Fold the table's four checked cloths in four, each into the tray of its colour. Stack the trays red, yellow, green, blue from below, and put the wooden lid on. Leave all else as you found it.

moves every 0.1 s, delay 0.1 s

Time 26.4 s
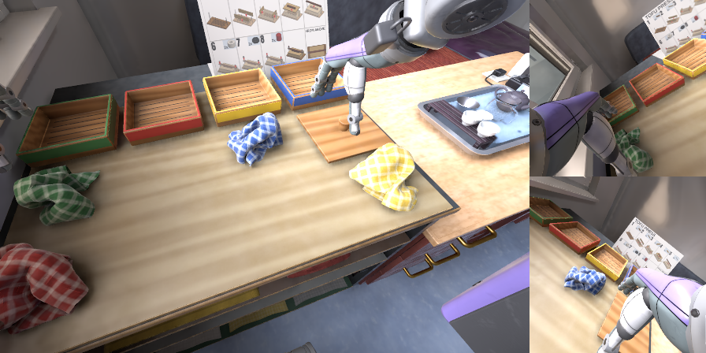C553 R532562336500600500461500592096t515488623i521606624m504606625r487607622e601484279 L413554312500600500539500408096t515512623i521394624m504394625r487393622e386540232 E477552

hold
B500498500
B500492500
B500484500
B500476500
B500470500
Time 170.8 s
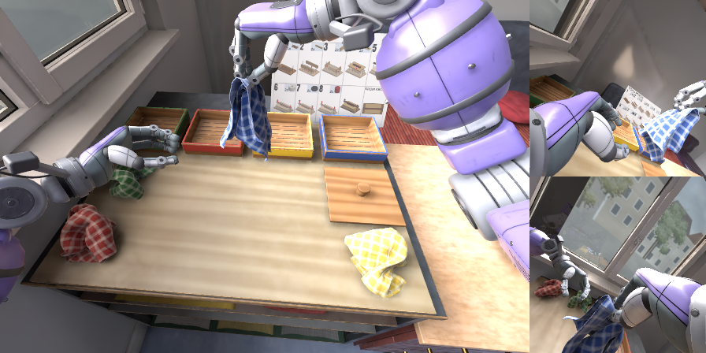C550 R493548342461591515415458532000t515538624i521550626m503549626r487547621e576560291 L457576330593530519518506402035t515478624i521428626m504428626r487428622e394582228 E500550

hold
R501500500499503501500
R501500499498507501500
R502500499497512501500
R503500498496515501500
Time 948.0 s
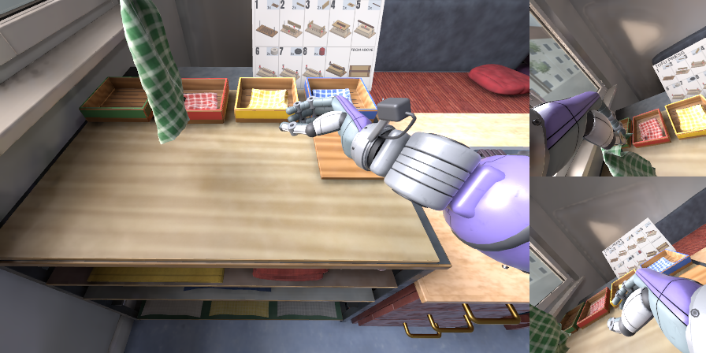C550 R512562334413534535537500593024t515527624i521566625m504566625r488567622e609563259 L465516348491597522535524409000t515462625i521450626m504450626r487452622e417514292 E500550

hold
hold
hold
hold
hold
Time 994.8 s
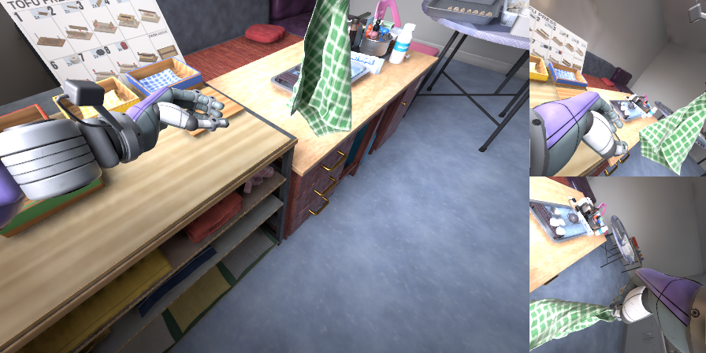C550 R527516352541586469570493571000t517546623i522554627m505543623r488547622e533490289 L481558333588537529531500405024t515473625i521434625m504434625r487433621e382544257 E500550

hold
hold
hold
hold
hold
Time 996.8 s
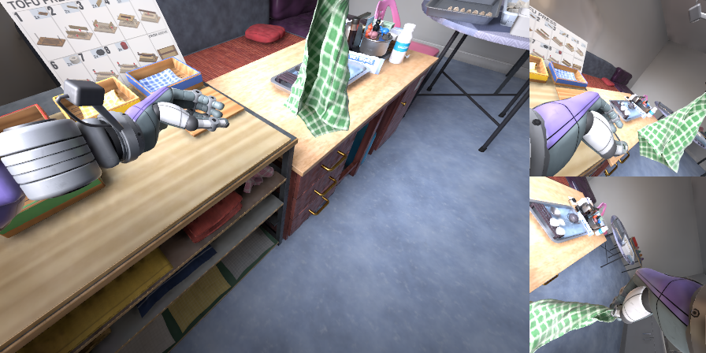C550 R527516352541586469570493571000t517546623i522554627m505543623r488547622e533490289 L481558333588537529531500405024t515473625i521434625m504434625r487433621e383544257 E500550

hold
hold
hold
hold
hold
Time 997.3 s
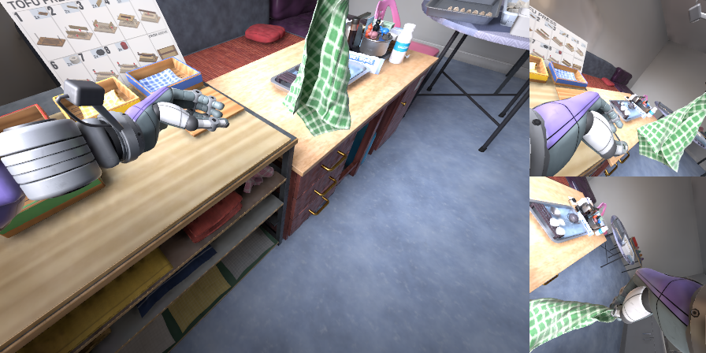C550 R527516352541586469570493571000t517546623i522554627m505543623r488547622e533490289 L481558333588537529531500405024t515473625i521434625m504434625r487433621e383544257 E500550

hold
hold
hold
hold
hold
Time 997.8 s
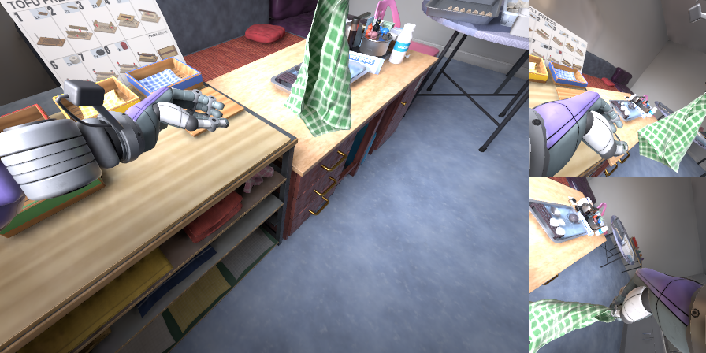C550 R527516352541586469570493571000t517546623i522554627m505543623r488547622e533490289 L481558333588537529531500405024t515473625i521434625m504434625r487433621e383544257 E500550

hold
hold
hold
hold
hold
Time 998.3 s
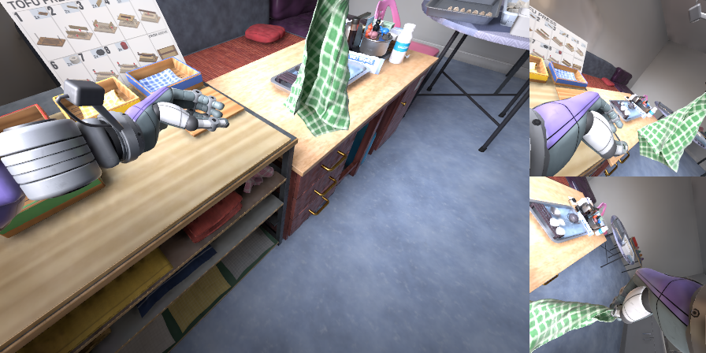C550 R527516352541586469570493571000t517546623i522554627m505543623r488547622e533490289 L481558333588537529531500405024t515473625i521434625m504434625r487433621e383544257 E500550

hold
hold
hold
hold
L507498498500497499500
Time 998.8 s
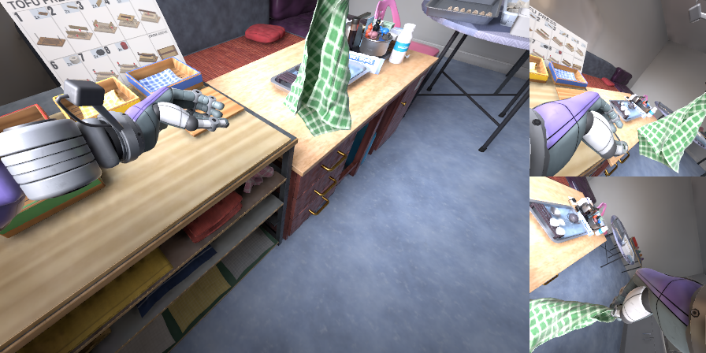C550 R527516352541586469570493571000t517546623i522554627m505543623r488547622e533490289 L481558333588537529531500405024t515473625i521434625m504434625r487433621e383544257 E500550

L514495496501493499500
L523493494502488498500
L527492494502484497500
L530491493502482496500e541529542
L529492493502482497500
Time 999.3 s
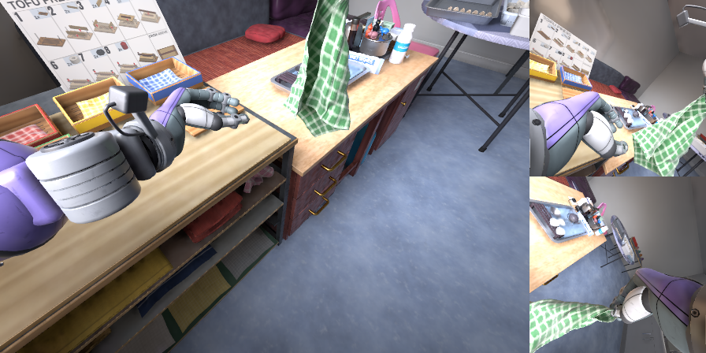C550 R527516352541586469570493571000t517546623i522554627m505543623r488547622e533490289 L490555331583533546548501412024t515473625i521434625m504434625r487433621e390552266 E500550

L527494493502483497500
L525496493502483497500e560532531
L522498494502482497500e562533523
L520499495502482497500e563532514
L518501495503482498500e560528507
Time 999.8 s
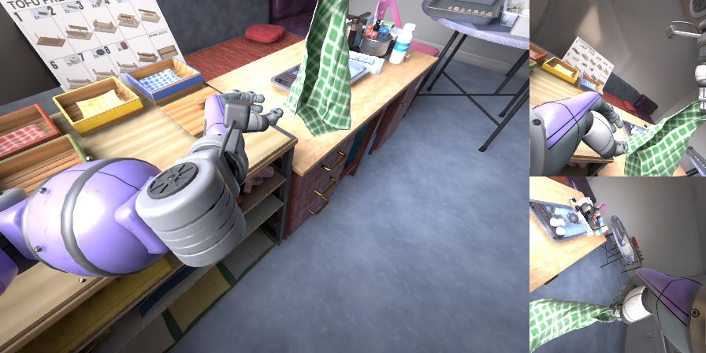C550 R527516352541586469570493571000t517546623i522554627m505543623r488547622e533490289 L502552328566527570573500431024t515473625i521434625m504434625r487433621e418567283 E500550

L518502495503482498500e560527501
L517503495503483499500e561535486
L516503496502483499500e561538474
L514505496502482499500e557532470
L512506497503482499500e550521473
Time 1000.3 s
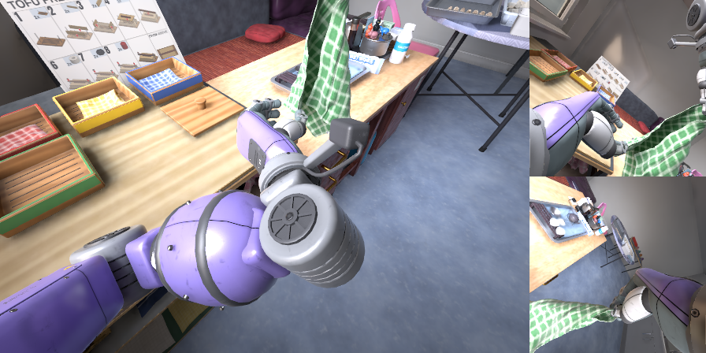C550 R527516352541586469570493571000t517546623i522554627m505543623r488547622e533490289 L510553326542522588590500457024t515473625i521434625m504434625r487433621e449584279 E500550

L511508497503482499500e544515475
L510508497503483499500e540510477
L507507498502486499500e530506482
L504506499502490499500e520503487
L502503500501494500500e510501493
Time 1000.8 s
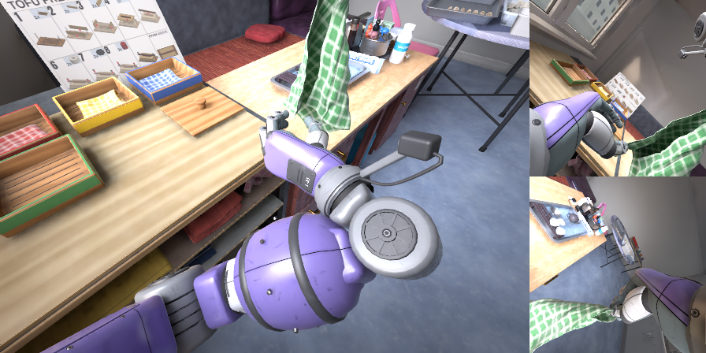C550 R527516352541586469570493571000t517546623i522554627m505543623r488547622e533490289 L514557325515518597599500485024t515473625i521434625m504434625r487433621e471591267 E500550

hold
L500500500
hold
hold
L501501503
L501502507e498497506
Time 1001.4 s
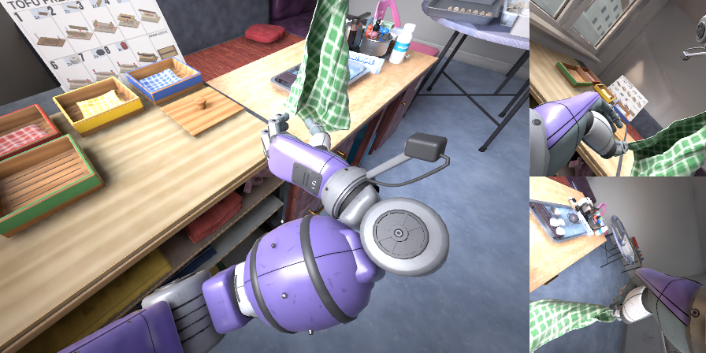C550 R527516352541586469570493571000t517546623i522554627m505543623r488547622e533490289 L514557325512517598599500488024t515473625i521434625m504434625r487433621e474592265 E500550

L502502511e496494510
L502503514e496493512
L502504516e496493512
L502504516e496492512
L502503515e496491512
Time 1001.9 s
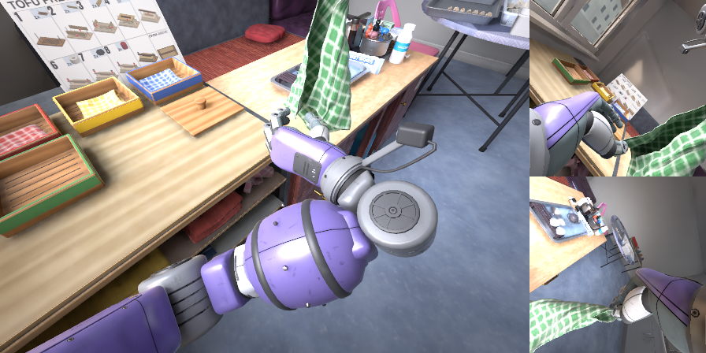C550 R527516352541586469570493571000t517546623i522554627m505543623r488547622e533490289 L515559332512517598599500488024t515473625i521434625m504434625r487433621e472589269 E500550

L502503515e496491512
L502503515e496491513
L502503515e496490512
L502503512e497492510
L501502509e498494507
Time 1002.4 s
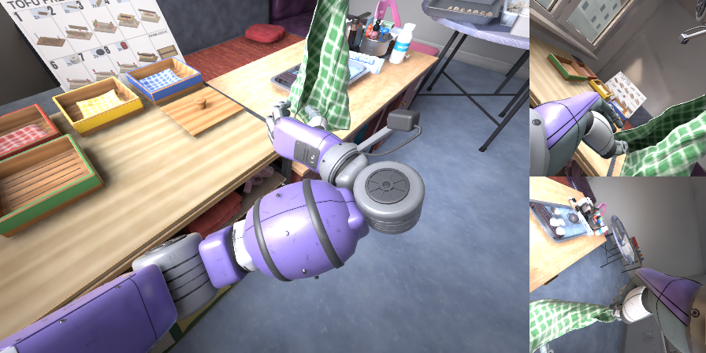C550 R527516352541586469570493571000t517546623i522554627m505543623r488547622e533490289 L516561340512517598599500488024t515473625i521434625m504434625r487433621e470584276 E500550

L501501505e499497504
L500500502e499498501
hold
hold
Lt500496500i500502500m500503500r500502500
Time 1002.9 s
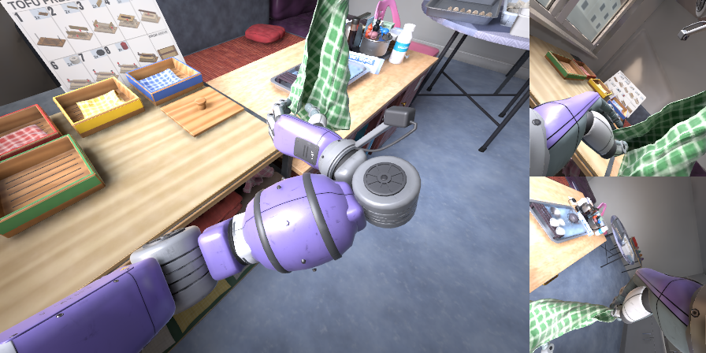C550 R527516352541586469570493571000t517546623i522554627m505543623r488547622e533490289 L516561341512517598599500488024t515473625i521434625m504434625r487433621e470582278 E500550

Lt500494500i500504500m500505500r500504500
Lt500494500i500504500m500505500r500504500
Lt500494500i500504500m500505500r500504500
Lt500494500i500504500m500505500r500504500
Lt500494500i500504500m500505500r500504500
Lt500494500i500505500m500505500r500504500
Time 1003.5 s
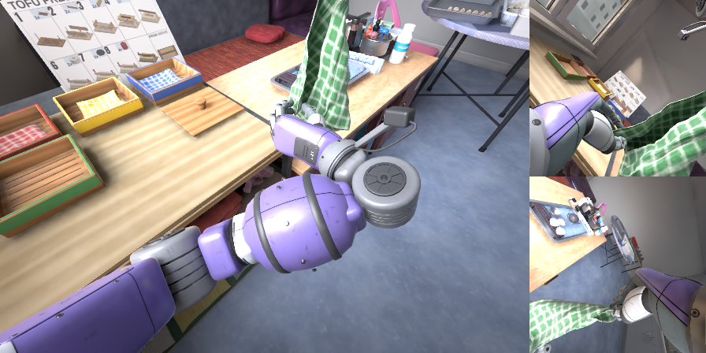C550 R527516352541586469570493571000t517546623i522554627m505543623r488547622e533490289 L516561341512517598599500488010t515465625i521439625m504441626r487439621e470582278 E500550

Lt500494500i500505500m500505500r500504500
Lt500493500i500505500m500505500r500504500
Li500505500m500506500r500505500
Lt500494499i500505500m500506500r500505500
Li500507499m500506499r500505500
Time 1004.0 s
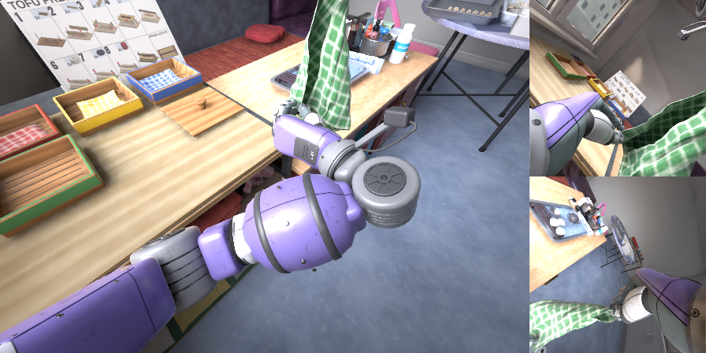C550 R527516352541586469570493571000t517546623i522554627m505543623r488547622e533490289 L516561341512517598599500488000t515458626i521444626m504448626r487445621e470583278 E500550

Li499508499r500505500
Lt501487496i499508497m500504497r500505500
Lt503470488i498516493m501509495
Lt506455477i497524488m501513493
Lt507451472i497526486m501514492
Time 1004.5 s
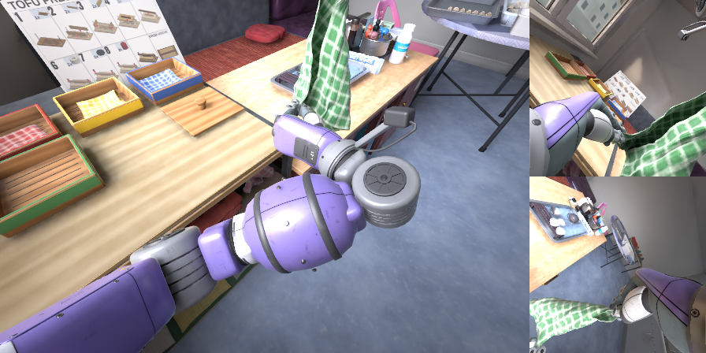C550 R527516352541586469570493571000t517546623i522554627m505543623r488547622e533490289 L516561341512517598599500488000t515459626i522448626m504452625r487452622e470582278 E500550

hold
hold
Lt510460475
hold
hold
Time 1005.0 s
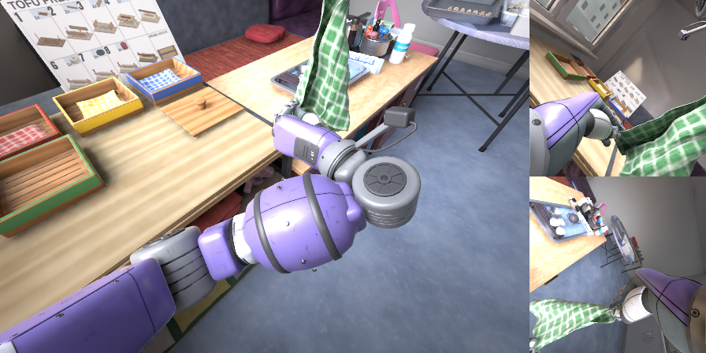C550 R527516352541586469570493571000t517546623i522554627m505543623r488547622e533490289 L516561341512517598599500488000t511450623i522449626m504444629r487453621e470583278 E500550

Lt511463477m502524487
hold
Li497524487
hold
hold
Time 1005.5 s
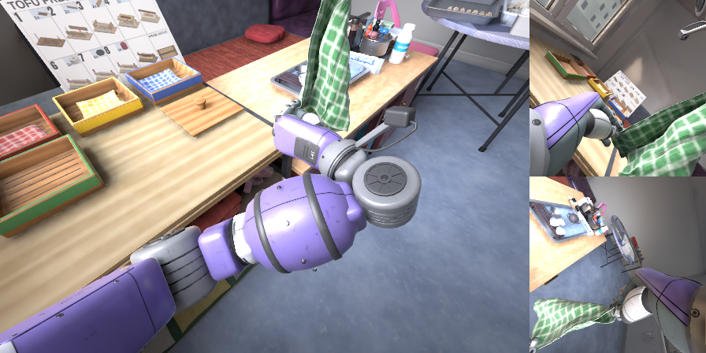C550 R527516352541586469570493571000t517546623i522554627m505543623r488547622e533490289 L516561341512517598599500488000t509447622i521451625m502443630r487453621e470582278 E500550

hold
hold
hold
hold
hold
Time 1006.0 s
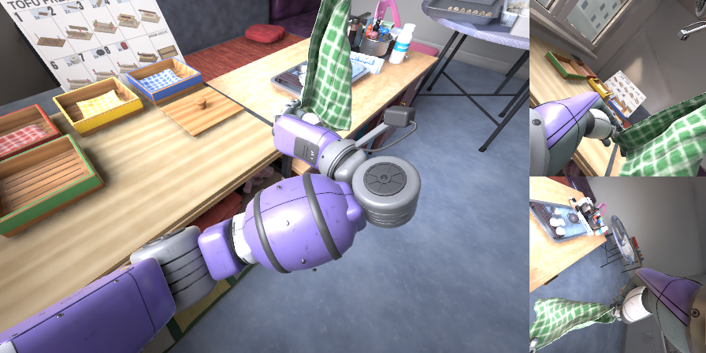C550 R527516352541586469570493571000t517546623i522554627m505543623r488547622e533490289 L516561341512517598599500488000t509447622i521451625m502443630r487453621e470582278 E500550

hold
hold
hold
hold
hold
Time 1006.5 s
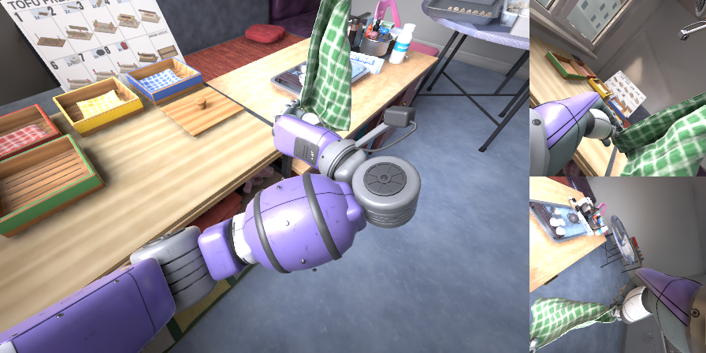C550 R527516352541586469570493571000t517546623i522554627m505543623r488547622e533490289 L516561341512517598599500488000t509447622i521451625m502444630r487453621e470582278 E500550

hold
hold
hold
hold
hold
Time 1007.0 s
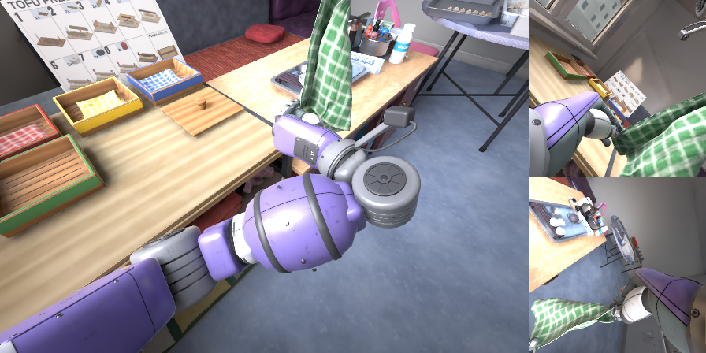C550 R527516352541586469570493571000t517546623i522554627m505543623r488547622e533490289 L516561341512517598599500488000t509446622i521450625m502443630r487453621e470582278 E500550

hold
hold
hold
hold
hold
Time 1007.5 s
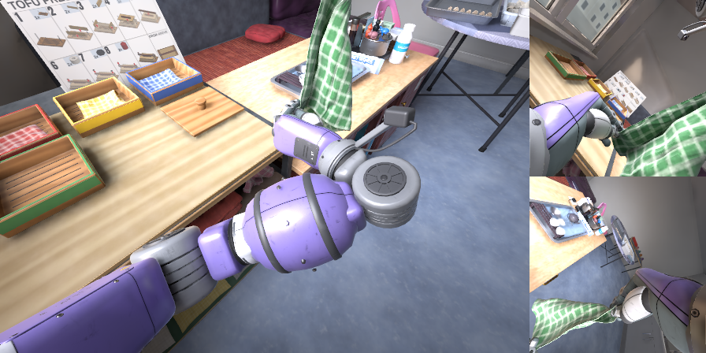C550 R527516352541586469570493571000t517546623i522554627m505543623r488547622e533490289 L516561341512517598599500488000t509446622i521450625m502443630r487453621e470582278 E500550

hold
hold
hold
hold
hold
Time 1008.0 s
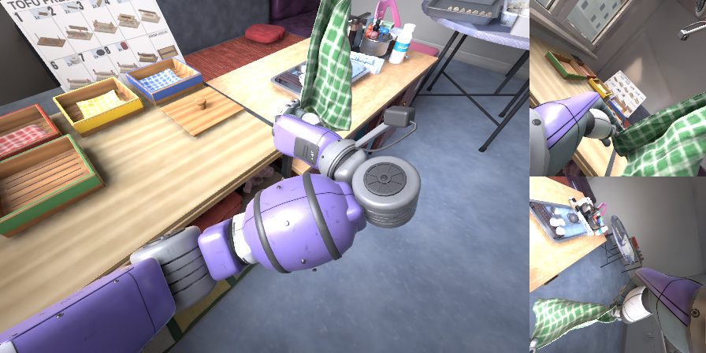C550 R527516352541586469570493571000t517546623i522554627m505543623r488547622e533490289 L516561341512517598599500488000t509446621i522450625m501443630r487453621e470582278 E500550

hold
hold
L500500500
hold
hold
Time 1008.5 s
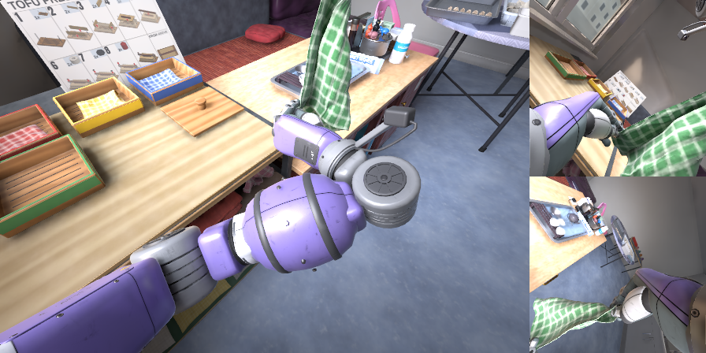C550 R527516352541586469570493571000t517546623i522554627m505543623r488547622e533490289 L516561341512517598599500488000t509446621i522450625m502443630r487453621e470582278 E500550

hold
hold
hold
hold
hold
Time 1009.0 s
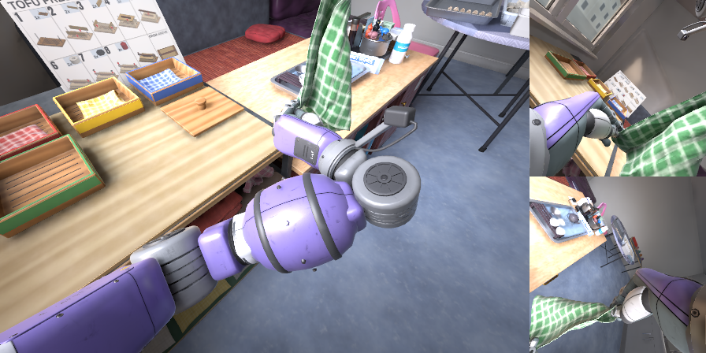C550 R527516352541586469570493571000t517546623i522554627m505543623r488547622e533490289 L516561341512517598599500488000t509446621i522450625m501443630r487453621e470582278 E500550

hold
hold
hold
hold
hold
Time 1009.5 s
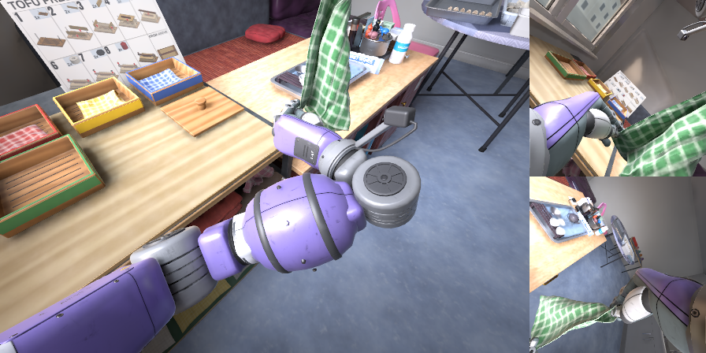C550 R527516352541586469570493571000t517546623i522554627m505543623r488547622e533490289 L516561341512517598599500488000t509446621i522450625m502444630r487453621e470582278 E500550

hold
hold
hold
hold
hold
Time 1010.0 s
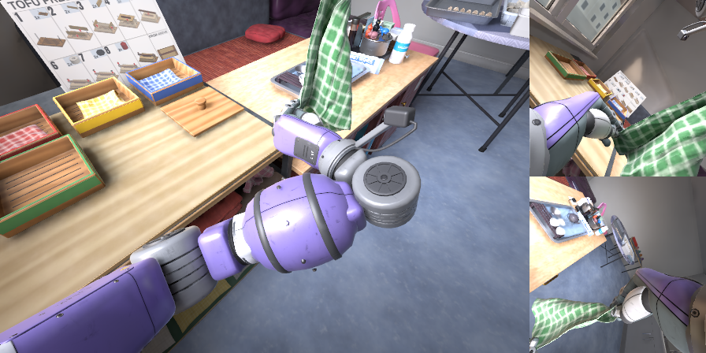C550 R527516352541586469570493571000t517546623i522554627m505543623r488547622e533490289 L516561341512517598599500488000t509446621i522450625m502444630r487453621e470582278 E500550

hold
hold
hold
hold
hold
hold
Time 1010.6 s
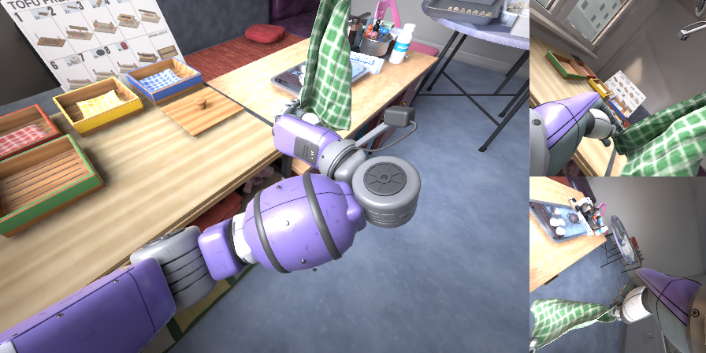C550 R527516352541586469570493571000t517546623i522554627m505543623r488547622e533490289 L516561341512517598599500488000t509446621i522450625m502444630r487453621e470582278 E500550

hold
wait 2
R499499499 L497499500499503502500
R497498498501499501500 L494498501498506505500e483497508
R494497497501497502500 L490496502497508508500e474494512
R493497496502496502500 L487495503496511510500e470498508
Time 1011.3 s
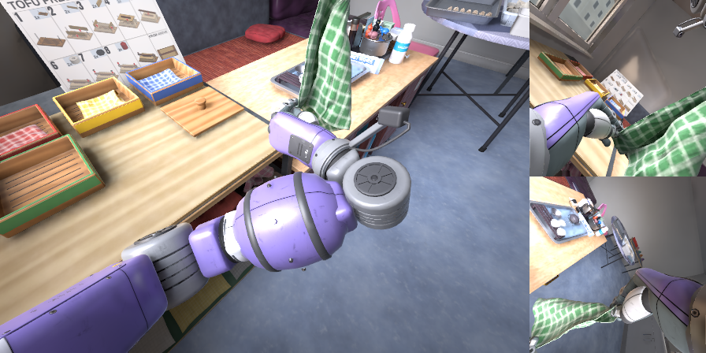C550 R526516352541586470569493572000t517546623i522554627m505543624r488547622e533490289 L515561342515519597599503484000t509446621i522450625m502444630r487453621e467582279 E500550

R493497495502496503500 L485494504496512511500e470505500
R492497495502496503500 L483494505496513512500t512466478
R492497494502496503500 L483493505496513512500
R492498494502496502500 L483492505496512511500
R492499494502496502500 L483493505495512511500
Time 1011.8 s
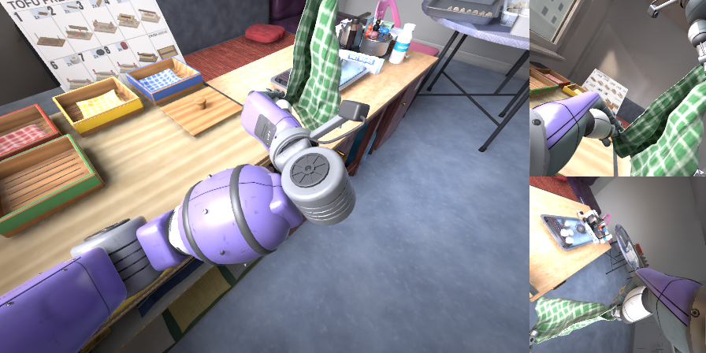C550 R522514349539589476564493576000t517546624i522554627m505544624r488547622e538485287 L508558344530530590591520463000t507444621i522451625m501442630r487453621e450582281 E500550

R492499493502496503500 L482492505495512512500
R491499492502495503500 L480492506496512512500i497521488
R491499492502495503500 L479492507496512511500e461484501
R490500492502495504500 L479492508496513511500i498515491e460481501
R490500491502495504500 L478490508496513512500e460479499
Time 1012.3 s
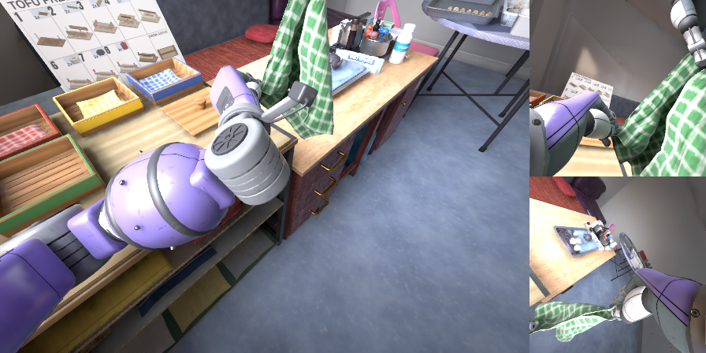C550 R517514346536592483557493582000t516546623i522554627m505544624r488547622e542482285 L498554347542546578573535441000t507443620i520459622m501441631r487453621e432577282 E500550

R489500491502495504500 L478490508495513512500
R489500490503495503500e509499500 L478489508495512512500
R489502490503494503500e511502502 L477490508496513512500
R490504490502494504500 L478489508496513511500
R489505490502494504500 L478488509496512511500t513469480
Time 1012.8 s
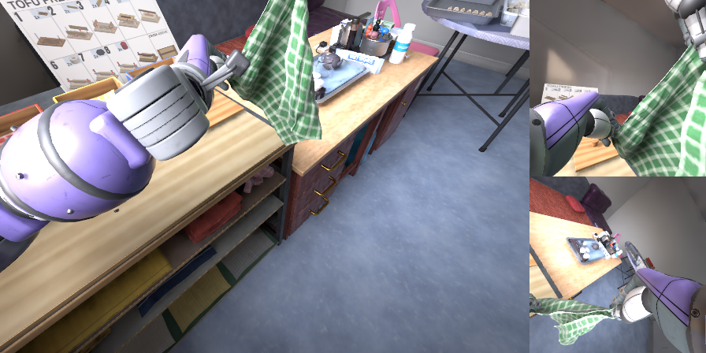C550 R511515341532594491549492587000t516546623i522553627m505544624r488547622e547481285 L487549350547561564548543424000t507443620i520460621m501440631r487453621e413565281 E500550

R488507489502494504500 L478488509495512511500
R487507490503494504500 L478489509495513511500
R487508490503494504500 L478489509495513512500
R487509490503494504500 L478489508496513512500
R486510490502494504500 L479488508496512511500e483473493
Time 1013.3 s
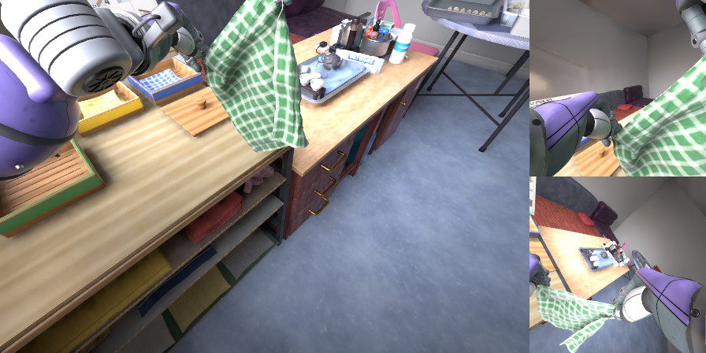C550 R505519336526597499540490591000t516546624i522554627m505544624r488547622e552481285 L476544354545575548521543412000t507442620i520460621m501440631r487453621e399552277 E500550

R485511490502494504500 L479489508496512511500
R484511491502493504500 L479490507495513512500
R484512492503493504500 L480491506495513512500
R484512492503494504500 L481490506496512511500
R483512492503494504500 L481492506496512511500
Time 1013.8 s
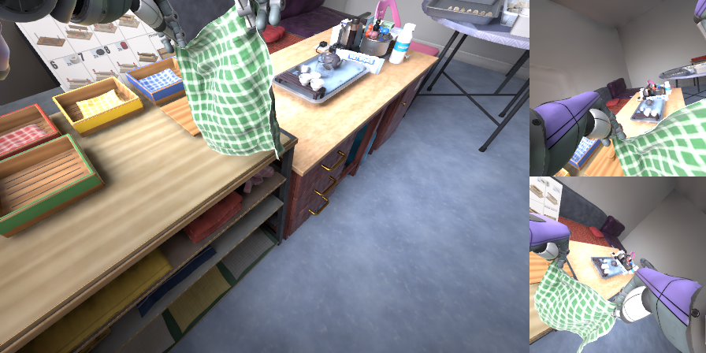C550 R497524331519598506530488595000t516546623i522553627m505545624r488547622e553483286 L465539357537587532492537408000t507442620i520460621m501440631r487453621e393540275 E500550

R481513493503493505500 L481492506495513512500
R481514494503493505500e497503503 L481493506495513512500
R481514495503493504500 L481493506496513512500
R481514495503493504500 L481494505496513512500
R480513494503493504500 L482496503496512511500i499512492
